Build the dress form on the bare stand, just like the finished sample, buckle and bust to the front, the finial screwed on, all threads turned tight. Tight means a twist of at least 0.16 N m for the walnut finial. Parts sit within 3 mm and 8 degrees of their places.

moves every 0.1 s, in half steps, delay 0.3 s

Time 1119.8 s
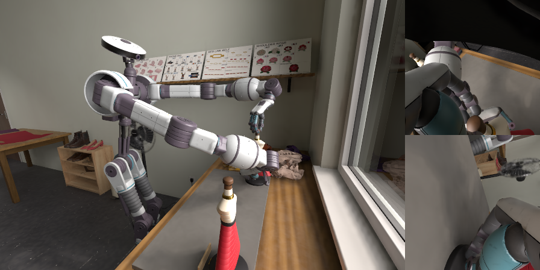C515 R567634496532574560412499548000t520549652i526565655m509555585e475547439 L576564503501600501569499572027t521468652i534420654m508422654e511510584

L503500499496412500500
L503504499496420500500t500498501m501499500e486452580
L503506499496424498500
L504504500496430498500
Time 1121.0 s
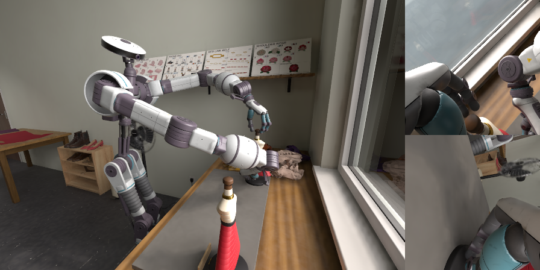C515 R567634496532574559412499548000t520549652i526565655m509555585e476547439 L575564503499600499424500565040t522472654i534411655m509411654e508485624

L504504495503404499500e508480418
L504504495504394497500
L505500498505388498500e508492382
L504504497504386500500
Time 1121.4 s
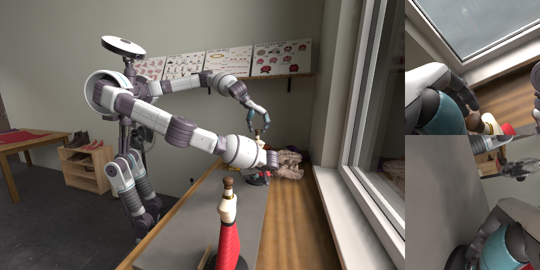C515 R567634496532574559412499548000t520548652i526564655m509555585e475547440 L575564504499600498401499516040t522472654i534411655m509411654e509487617

L505502498504386500500e500516369
L506502496504384500500
Ri501500500 L506500496504384500500
L502504496504386502500
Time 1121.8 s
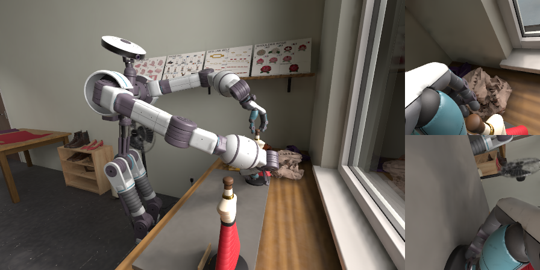C515 R567634496532574559412499548000t520548652i526564655m509555585e475547439 L575564504500600498413499450040t522472654i534411655m509411654e511486597

L501502498504414502500
L503504499505456503500
hold
Ri501499500
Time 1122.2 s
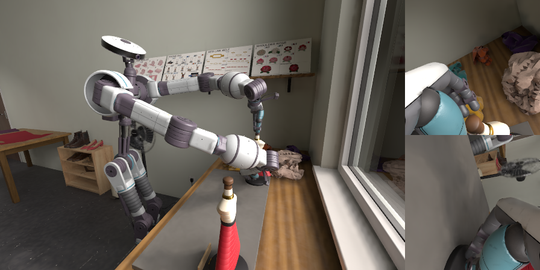C515 R567634496532574559412499548000t520549652i526565655m509555585e475547439 L575564503501600498485498401040t522472654i534411655m509411654e509494573

hold
hold
L504504497500500500500t500497500i499502500m500502500
L504504495t500494500i499505500m500505500
